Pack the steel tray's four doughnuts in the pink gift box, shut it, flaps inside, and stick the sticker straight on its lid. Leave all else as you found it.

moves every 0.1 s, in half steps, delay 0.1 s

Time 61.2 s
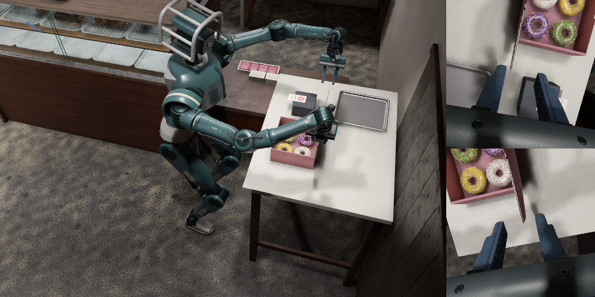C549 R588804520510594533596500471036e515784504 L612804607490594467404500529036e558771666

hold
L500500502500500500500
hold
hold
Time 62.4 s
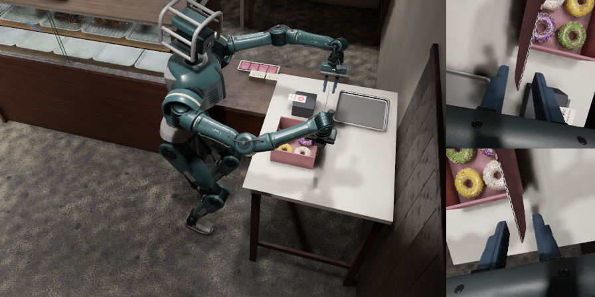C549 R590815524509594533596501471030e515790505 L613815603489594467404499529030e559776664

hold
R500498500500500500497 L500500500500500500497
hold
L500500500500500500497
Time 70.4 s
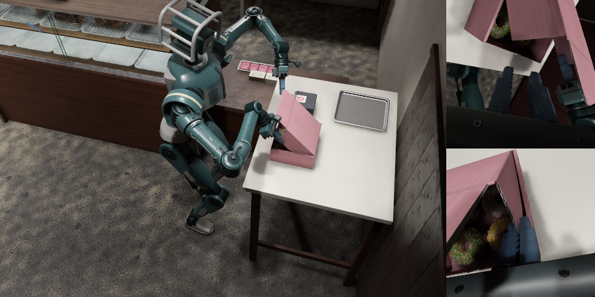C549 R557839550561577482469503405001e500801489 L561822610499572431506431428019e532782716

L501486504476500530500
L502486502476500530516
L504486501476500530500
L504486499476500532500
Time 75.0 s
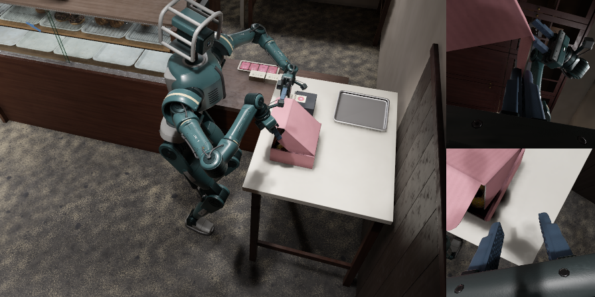C549 R548813536544590497541477412049e484783477 L559820597471500404497400501001e535804711

R515490513491478508532e526482517 L500520500488500462500
R514490517491478508500 L502520500488500462500
R515492521491478508500 L502518500488500462500
R516492525491480508500 L504518499488500464500
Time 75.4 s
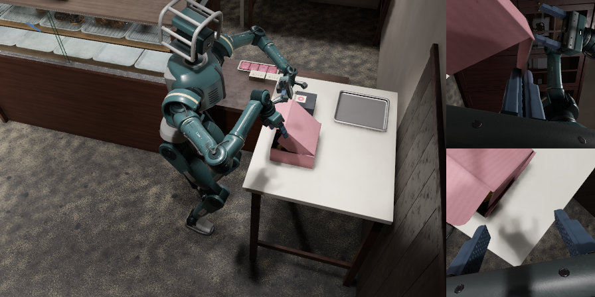C549 R551811539539592499556475421085e489780480 L559824596471500404471405509001e534807710

R516492529491480508500 L504518499488500464500
R516494535491478508500 L506516499488500462500
R517494541491478508500 L508516498488500462500
R517494552491478508500 L508516498488500462500
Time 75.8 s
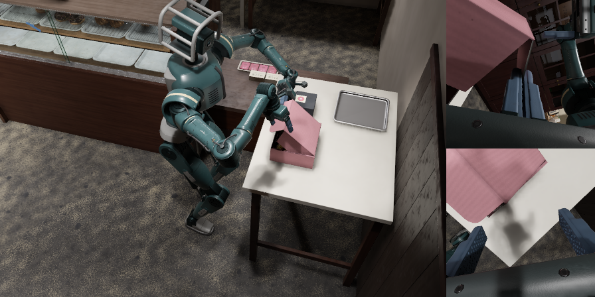C549 R554809545534594498569474432090e497778485 L560828596471500404447417516001e534811709

R519496559491480508500 L508514498488500464500
R518498566493480508500 L507512496489500468500
R519500568493482508500 L505510497493500475500
R517500568493482508500 L498502500500500498500
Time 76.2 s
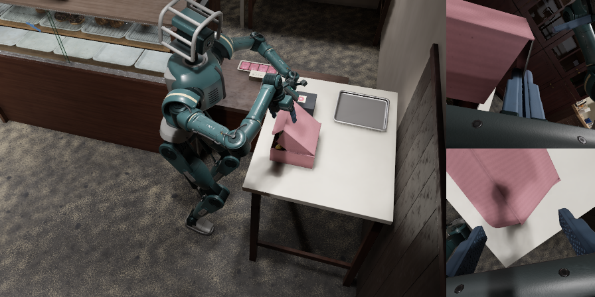C549 R558808557529596497580475445090e507775495 L562831596471500404427435522001e534814707

R517500568493482506500 L491494504507500521500
R518500566493482506500 L489488504511500534500
R518500566493482506500 L488486503512500538500e502478510
R515500562495484505500 L488486503512502538500
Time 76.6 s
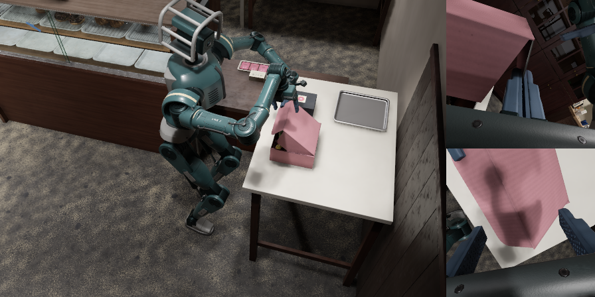C549 R561808571524597496587476458090e516773508 L561830596471500404434428520001e533813708

R514500554495486505500 L491486504512502538500
R511498543497488505500 L491486504512500536500
R509498533497490503500 L492484502512500536537
R507500521498494500500 L492482502509500531500
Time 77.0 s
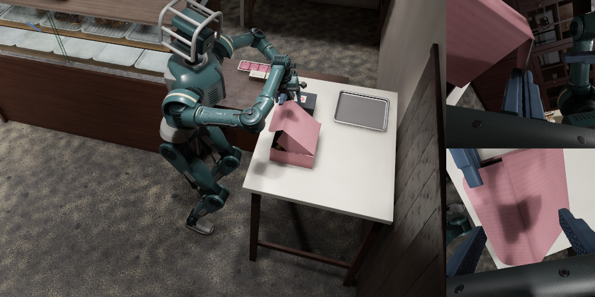C549 R564808583520598494592479468090e521771520 L558827597471500404457411513001e534809710

R505500513498496500500 L494480501507500523500
L496488501505500513500
hold
hold
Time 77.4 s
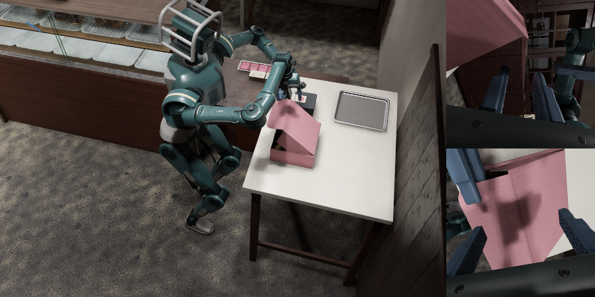C549 R565808586520598494594479472090e522771524 L557824597471500404473404508033e533807711

hold
L509500525
L518500545500502498500
L533506548502504489500
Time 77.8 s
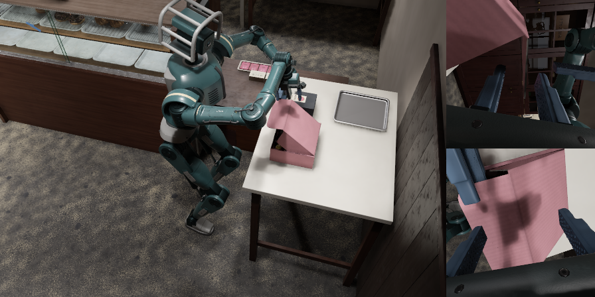C549 R565808586520598494594479472090e522771524 L558824598471500404474404508037e533806712

L544512534504506479500
L553516511506506470500
L554518493509508465500
L554520482509510463500
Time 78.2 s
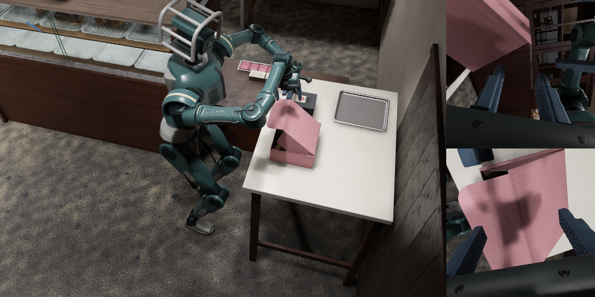C549 R565808586520598494594479472090e522771524 L568826606468508406458409506037e536806709

L553522480509510463500e540496457
L553522480509508463500
L553522480508508461500
L553524479509508463500
